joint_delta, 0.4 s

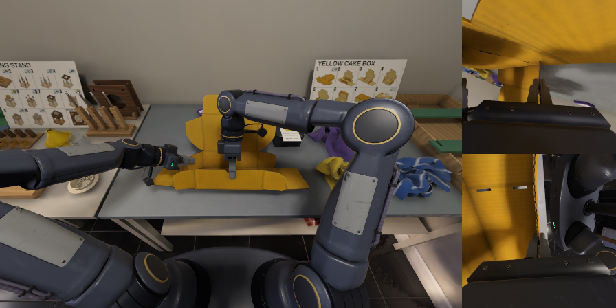R joints -9 42 35 85 -17 94 -37, 359 -5 119, -45 0 -89, -89 1 45, 3. L joints 41 19 34 118 36 31 -81, 459 155 65, 39 -66 -64, 67 68 -30, 3. Torso joints 382. Base. Head 0 50. Camera 49 1 592, 64 0 -77, 0 -100 0

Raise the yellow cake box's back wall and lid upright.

R475415499672424319560498 L483502490497476500514498 B500500500
